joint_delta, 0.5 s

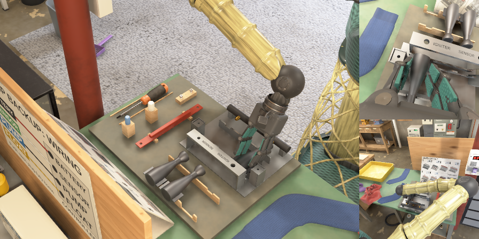R joints 111 54 55 134 54 72 103, 641 -230 74, 48 -12 -87, -26 -97 -1, 44. Torso joints 611. Camera 1481 72 1108, -59 -37 -72, -54 84 1

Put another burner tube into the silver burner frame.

R553517513469575495423508
